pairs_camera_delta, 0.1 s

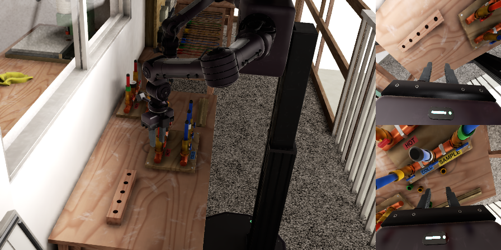R -95 -220 2177, -6 86 51, 50 -42 76, 38. L -109 57 1534, -6 86 51, 72 -32 62, 32. Base. Camera 1097, 6 -86 -51

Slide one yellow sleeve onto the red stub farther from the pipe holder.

R: position x=-10 y=+17 z=+43 rotation rx=+0.6 ry=-6.0 rz=-3.1 | L: position x=+0 y=-1 z=-1 | base forward=+0 left=+0 turn_left=+0.0
